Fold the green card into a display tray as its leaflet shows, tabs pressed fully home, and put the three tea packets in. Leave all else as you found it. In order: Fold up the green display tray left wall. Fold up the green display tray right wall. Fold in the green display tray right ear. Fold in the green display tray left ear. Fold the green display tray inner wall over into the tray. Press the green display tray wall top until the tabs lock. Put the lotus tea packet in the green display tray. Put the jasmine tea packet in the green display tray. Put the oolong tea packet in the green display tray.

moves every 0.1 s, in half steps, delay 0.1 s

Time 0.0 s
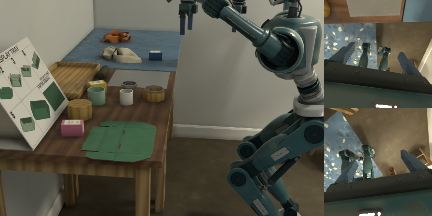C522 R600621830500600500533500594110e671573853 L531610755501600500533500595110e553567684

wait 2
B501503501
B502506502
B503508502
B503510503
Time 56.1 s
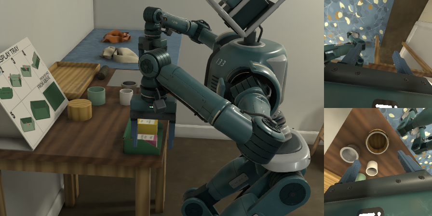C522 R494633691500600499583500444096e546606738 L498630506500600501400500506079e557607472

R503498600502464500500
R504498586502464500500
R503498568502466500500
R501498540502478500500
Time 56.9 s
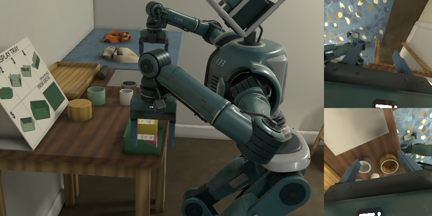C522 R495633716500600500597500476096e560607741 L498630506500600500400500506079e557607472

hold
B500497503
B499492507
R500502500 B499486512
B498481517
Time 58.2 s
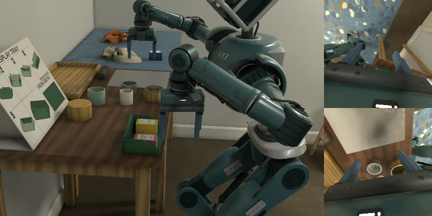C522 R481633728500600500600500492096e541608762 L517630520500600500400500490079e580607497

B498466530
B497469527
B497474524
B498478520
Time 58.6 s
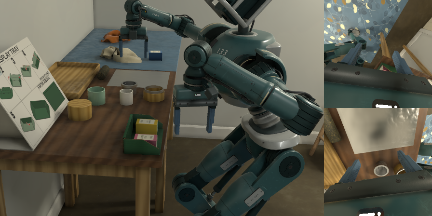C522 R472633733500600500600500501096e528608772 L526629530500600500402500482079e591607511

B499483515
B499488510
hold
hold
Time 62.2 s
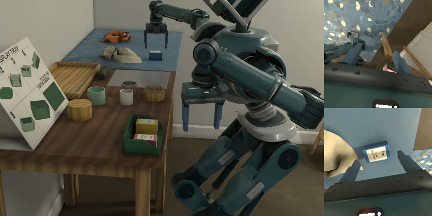C522 R495652837500600500600500505096e548603784 L531630535500600500403500477079e597607520

R500542500
R500534500e502510501
hold
R500506500
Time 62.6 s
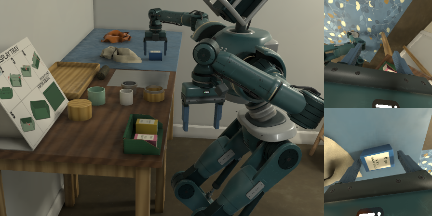C522 R495661837500600500600500504096e548604784 L531630535500600500403500477079e597607520

R500500500
R500500500500500500460
R500500500500500500460
R500500500500500500460
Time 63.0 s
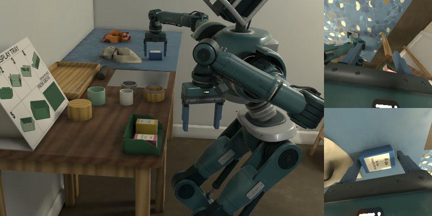C522 R494661837500600500600500504089e548605784 L531630535500600500403500477079e597607520

R500500500500500500460
R500500500500500500460
R500500500500500500490
R500500500500500500490
R500500500500500500490
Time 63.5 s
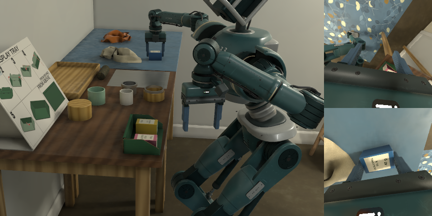C522 R494662837500600500600500504069e548605784 L531630535500600500403500477079e597607520

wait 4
R500488500
R500468500
R500448500
R500430500
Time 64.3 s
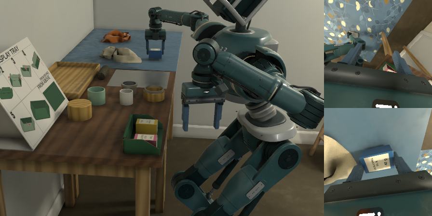C522 R494657837500600500600500504069e548604784 L531630535500600500403500477079e597607520

R497422492
R492418476
R488432448e519496501
R483460416500502500500
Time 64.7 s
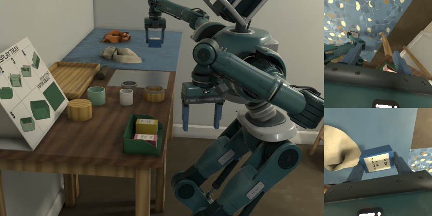C522 R494643835500600500600500504069e547602784 L531630535500600500403500477079e597607520

R479486393
R479498383497502501500
R479500383
R479502383e525486497
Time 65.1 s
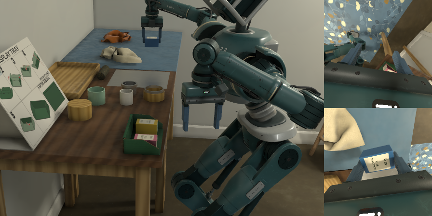C522 R490637813500600501600500503069e556601784 L531630535500600500403500477079e597607520

R479502383
R479502383496502500500
R477500382
R477500382
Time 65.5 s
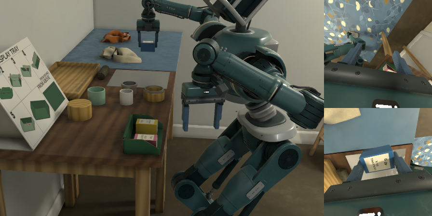C522 R486637789500600501600500502069e559599784 L531630535500600500403500477079e597607520

R479502383498502499500
R479502383e456516502
R479500383
R478498384497502501500
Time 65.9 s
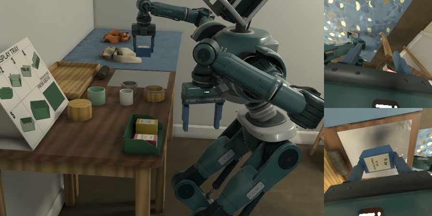C522 R482637765500600501600500501069e553601784 L531630535500600500403500477079e597607520

R480500385
R480502385
R483500384498500499500
R486500385498502499500
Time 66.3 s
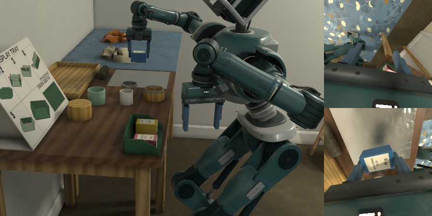C522 R478637744499600501600501500069e538605783 L531630535500600500403500477079e597607520

R493500384498502499500e405528468
R502502385498502499500e408520460
R508502385e411516453
R512504387498502499500e415508448
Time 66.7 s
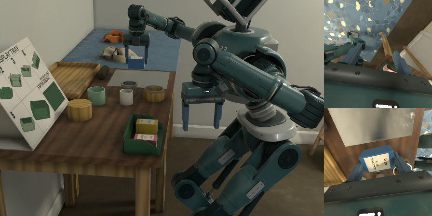C522 R477637718500600501600500499069e518611776 L531630535500600500403500477079e597607520

R514504385e419490443
R515504384e422474436 Le498500499
R514502385498502499500e429464430
R513502387e432460420
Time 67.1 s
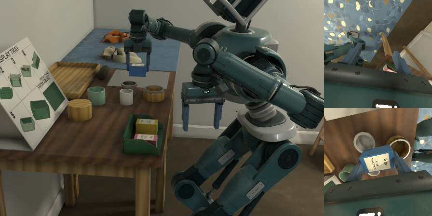C522 R479638694500600501600500498069e501610764 L531630535500600500403500477079e597607520

R513502387498502499500e437466418
R512504387e440476406
R512504387498502499500e445484397
R512504387e453488394
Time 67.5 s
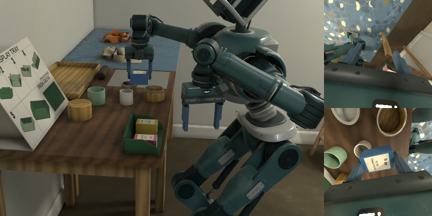C522 R482638670500600501600500496069e487603745 L531629535500600500403500477079e597607520

R514502385e462488389
R514502385500502500500e470488388
R512502385
R512504387
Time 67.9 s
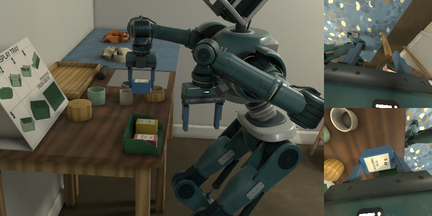C522 R485639646500600501600500495069e479600722 L531630535500600500403500477079e597607520

R512504387497502501500
R512502387
R510502386
R510504386
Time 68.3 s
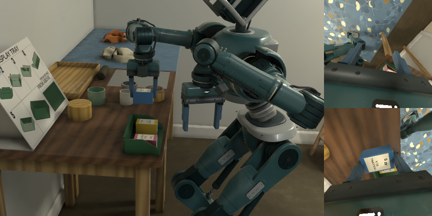C522 R488639622500600501600500494069e478598699 L531630535500600500403500477079e597607520

R510502386497502501500
R511502388
R509502398
R508502413
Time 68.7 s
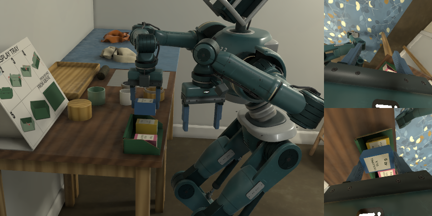C522 R491640599500600500600500493069e484597676 L531630535500600500403500477079e597607520

R503500441
R499500474
hold
R497500501500500500500
